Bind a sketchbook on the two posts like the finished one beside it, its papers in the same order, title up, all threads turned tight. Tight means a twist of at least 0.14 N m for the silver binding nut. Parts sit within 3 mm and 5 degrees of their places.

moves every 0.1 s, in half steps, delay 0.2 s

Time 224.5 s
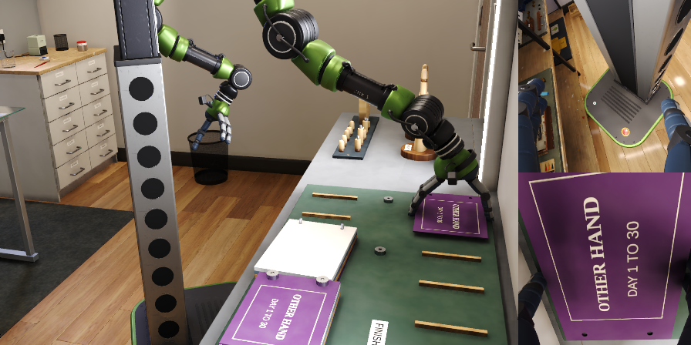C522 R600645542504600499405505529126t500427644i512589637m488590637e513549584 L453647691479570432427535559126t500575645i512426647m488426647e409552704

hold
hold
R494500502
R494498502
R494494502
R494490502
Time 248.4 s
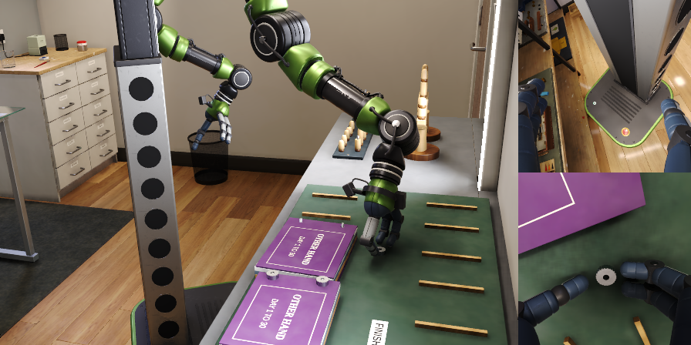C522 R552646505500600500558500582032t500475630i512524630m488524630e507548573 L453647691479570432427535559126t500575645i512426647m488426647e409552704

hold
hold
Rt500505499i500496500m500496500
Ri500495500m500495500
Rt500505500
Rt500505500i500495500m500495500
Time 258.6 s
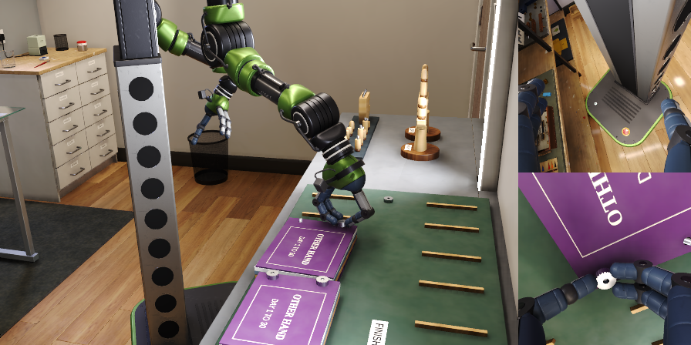C522 R535638521499600501426499568013t500484629i512514630m488515630e477556600 L453643691479570432427535559126t500575645i512426647m488426647e409547704

hold
hold
Rt500502500i500498499m500498500
Rt500500501i500499500m500499500
Rt500498500i500501500m500501500
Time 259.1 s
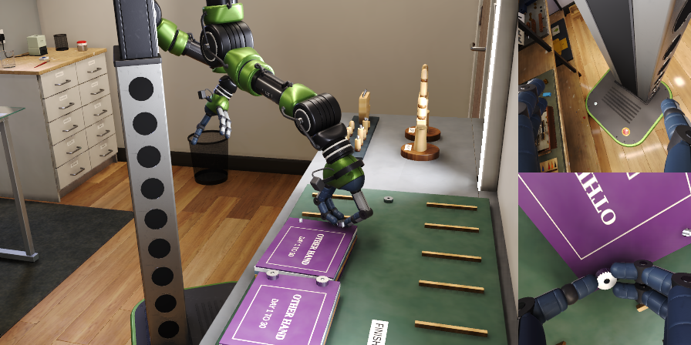C522 R536638521499600500431499572013t500485629i512514630m488515630e476556600 L453643691479570432427535559126t500575645i512426647m488426647e409547704

Rt500497500i500503500m500503500
Rt500496500i500504500m500504500
Rt500495500i500506500m500505500
R500498500
hold
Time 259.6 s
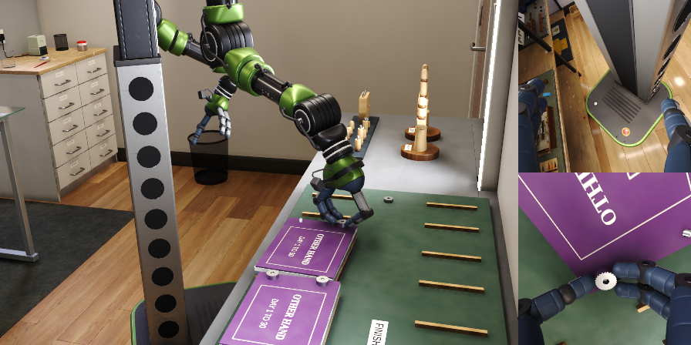C522 R536638521499600500431499572019t500481629i512517630m488518630e476556600 L453643691479570432427535559126t500575645i512426647m488426647e409548704

hold
Rt500499500
R499498503500484500500
R499500503500454500500
R499500503500424500500
R500498500500398500500
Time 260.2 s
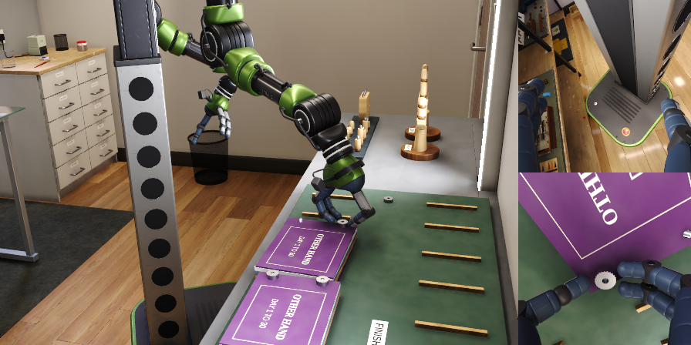C522 R536638521499600500427499569026t500477629i512521630m488521630e476556600 L453643691479570432427535559126t500575645i512426647m488426647e409547704

R500498500501382497500
R502498499501370497500
R502498499501366497500
R502498499499364498500
R500498500501366497500
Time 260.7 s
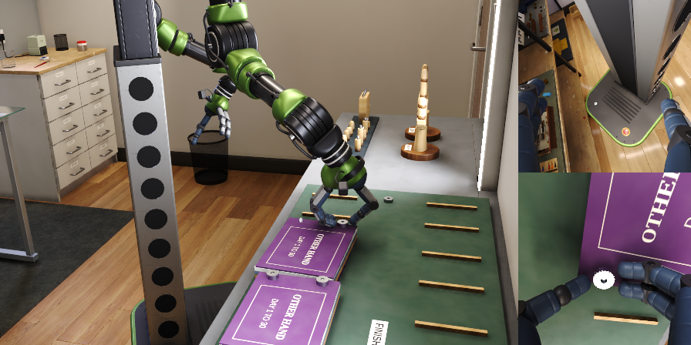C522 R536638521499600500400499495026t500477629i512521630m488521630e479556594 L453643691479570432427535559126t500575645i512426647m488426647e409547704

R499498503502366499500
R497498503503366501500
R497498503501364502500
R496498501501366502500
R499496503503366501500
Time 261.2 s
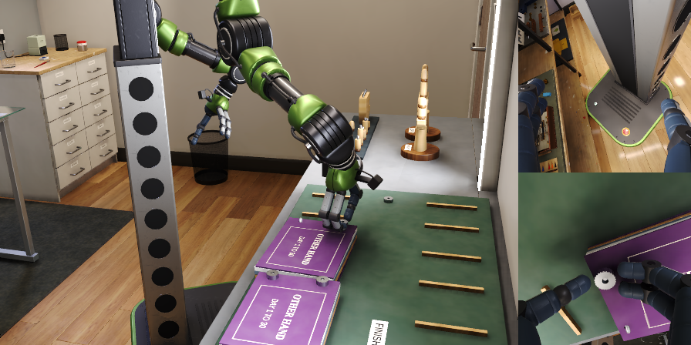C522 R536639521500600500451500413026t500477629i512521630m488521630e488551578 L453643691479570432427535559126t500575645i512426647m488426647e409547704

R499496503503366501500
R499496503502366499500
R499498503500366500500
R499498503500366500500
R499498503501366502500
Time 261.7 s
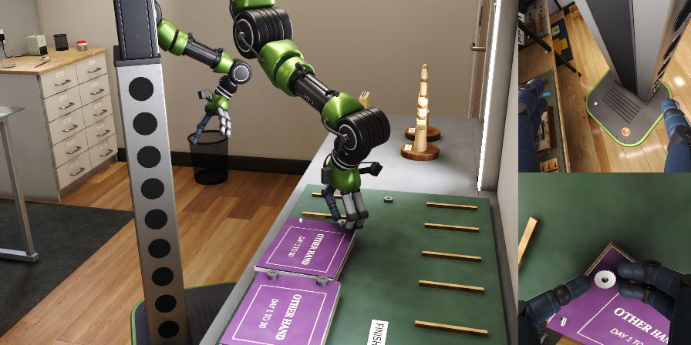C522 R535638521500600500548500412026t500477629i512521630m488521630e498546569 L453643691479570432427535559126t500575645i512426647m488426647e409547704

R499498503501366502500
R498498501500366500500
R498498501500366500500
R496498501500366500500
R498498501498366501500
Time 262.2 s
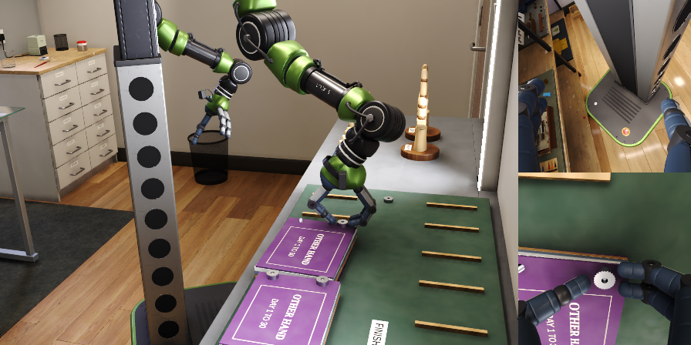C522 R536638521500600501600500494026t500477629i512521630m488521630e499548576 L453643691479570432427535559126t500575645i512426647m488426647e409547704

R496498501498366501500
R499498503498366501500
R499498503500366500500
R499498503499366498500
R498500501499366498500
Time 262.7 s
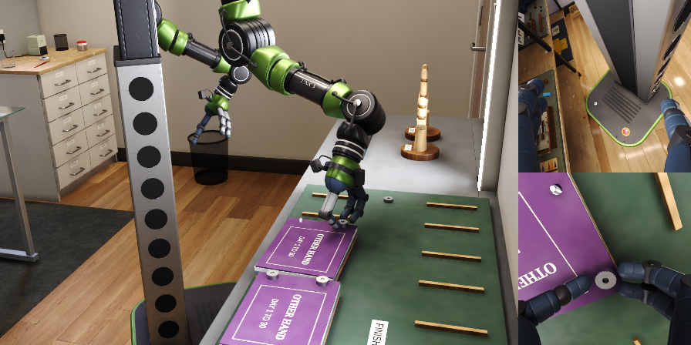C522 R536638521499600501558500581026t500477629i512521630m488521630e489554590 L453643691479570432427535559126t500575645i512426647m488426647e409547704

R498500501499376498500
R498500501499388498500
R500498500499402498500
R499498498499432496500
R499498498497464499500
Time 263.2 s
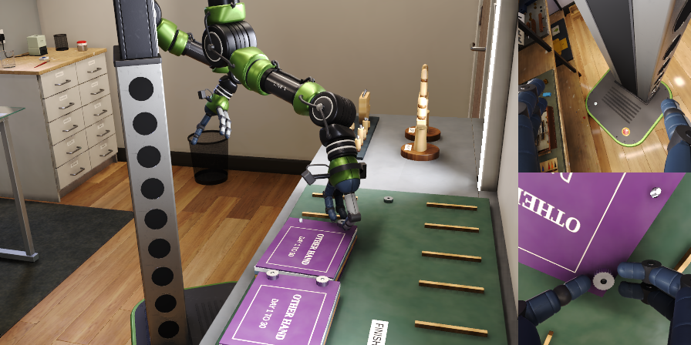C522 R536638521499600501469499595026t500477629i512521630m488521630e478556599 L453643691479570432427535559126t500575645i512426647m488426647e409547704

hold
hold
hold
R499500503501500497500t500503500i500497500m500497500
R499502503t500505500i500495500m500496500
Rm500496500
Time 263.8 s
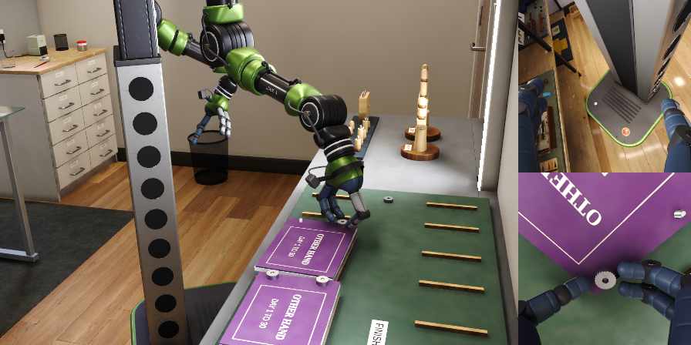C522 R536638521499600500448500586026t500477629i512521630m488521630e476556601 L453643691479570432427535559126t500575645i512426647m488426647e409547704

R500502500500506500500t500505500i500495500m500496500
R500502500500532500500t500499500i500495500m500496500
R498502501500562500500t500499500i500495500m500496500
R498502501500588500500i500501500m500496500
R499500498500608500500i500501500m500496501
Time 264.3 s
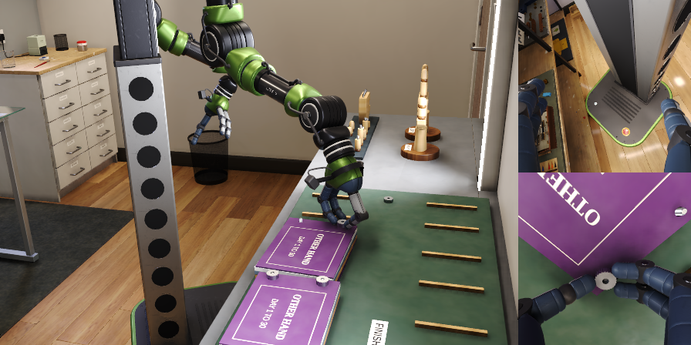C522 R536639521500600500453500588016t500482630i512515631m488516630e476556600 L453643691479570432427535559126t500575645i512426647m488426647e409547704

R499498498500620500500t500501499i500499500m500501500
R499498496499628503500t500504498i500496499m500499499
R497498499499632503500t500506497i500495498m500497497
R497498499501634502500m500495497
R498498501500636500500i500496498
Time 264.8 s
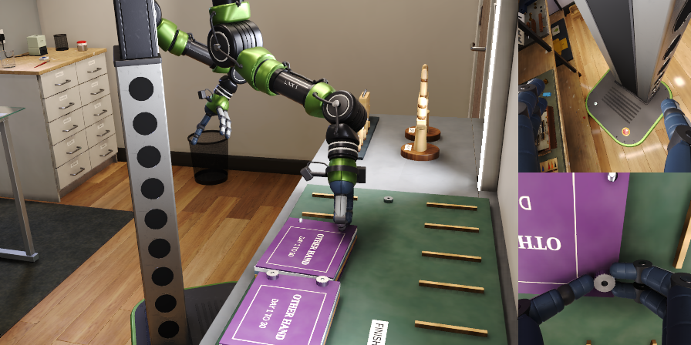C522 R535639521501600501529499596015t500481629i512513630m488514631e483555595 L453643691479570432427535559126t500575645i512426647m488426647e409547704

R498498501500636500500
R496496501501636502500t500503499
R496496501503634501500
R496498501504634501500
R497498503504636499500
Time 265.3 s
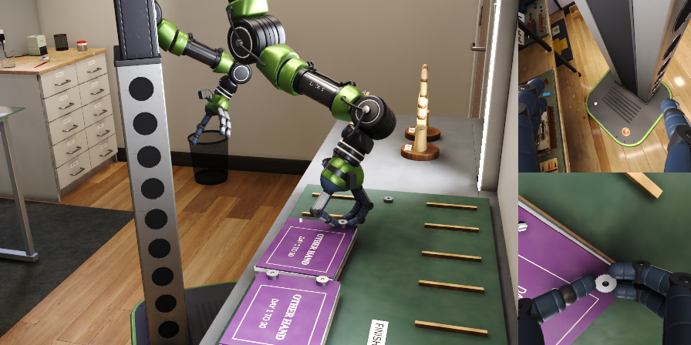C522 R535639521501600499596499527013t500483628i512512630m488514630e495551583 L453643691479570432427535559126t500575645i512426647m488426647e409547704

R497498503502636499500
R497496505502636499500
R499498504502636499500
R499498504503636497500
R501498504501636497500
